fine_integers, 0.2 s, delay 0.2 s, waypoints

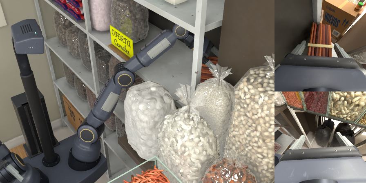R 324 -243 1306, 79 35 -50, 44 -89 7, 110. L 377 695 1474, 64 46 -62, 59 -81 0, 99. Camera 1210 -257 2282, -67 43 -61, 56 82 -4
32392,-24346,130644,-25082,-6384,-14658,11000,37663,69523,147356,-24778,-8093,-12050,9919

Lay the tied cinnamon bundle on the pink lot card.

32398,-24301,130642,-25074,-6380,-14660,11000,37448,69370,147975,-24820,-8056,-11978,10986
